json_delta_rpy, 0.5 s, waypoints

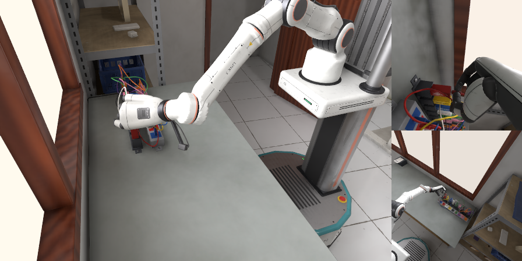R 861 18 114, 12 -84 -53, 99 4 16, 0, tips 24 54 154, 26 78 157, 9 64 89, -14 61 80, -31 59 72. Base. Camera 882 821 651, -25 -76 -61, -95 31 0

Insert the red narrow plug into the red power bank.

{"arm": {"position": {"x": -1.7, "y": -1.4, "z": -10.3}, "rotation": {"roll": -0.2, "pitch": 0.3, "yaw": -0.1}, "thumb": {"thumb_x": 7.8, "thumb_y": 23.0, "thumb_z": -12.1}, "index": {"index_x": 5.0, "index_y": -23.1, "index_z": -15.6}, "middle": {"middle_x": 0.5, "middle_y": 0.0, "middle_z": 0.6}, "ring": {"ring_x": -0.2, "ring_y": 0.3, "ring_z": -0.4}, "little": {"little_x": 0.6, "little_y": 0.0, "little_z": 0.1}}, "base": {"forward": 0.1, "left": 0.3, "turn_left": 0.0}}
